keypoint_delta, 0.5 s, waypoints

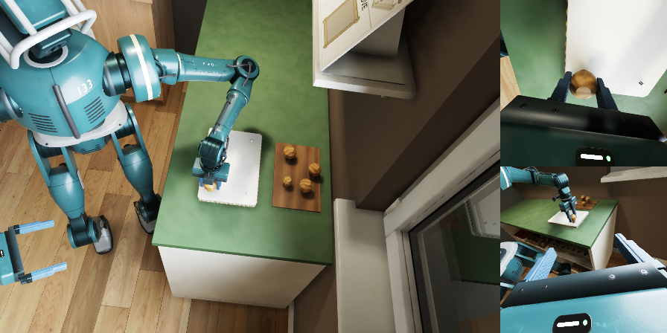R -376 928 311, 84 32 45, 48 -2 -88, 110. L -12 1113 599, 0 100 0, 99 0 -16, 44. Base. Camera 1165, 9 85 52, 99 -11 0

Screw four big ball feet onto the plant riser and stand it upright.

R500500500500500499500500499 L499502500461499431537500566 B500500500
